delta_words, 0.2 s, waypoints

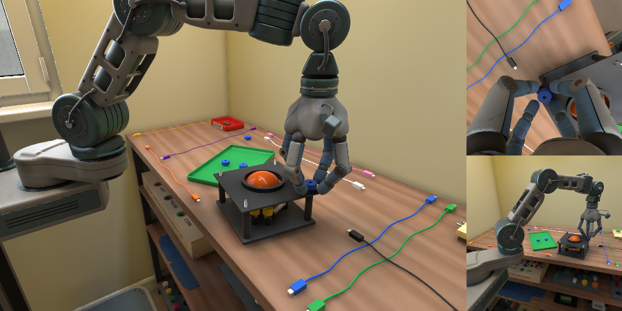R 137 248 464, 0 100 0, -66 0 75, 31, tips 0 -25 158, 26 0 158, 0 25 157, -26 0 157. Base. Camera 345, -1 38 92, 100 3 0

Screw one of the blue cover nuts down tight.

R near 1 tipaway 0 close 2t500503500i497500500m500498500r502500500
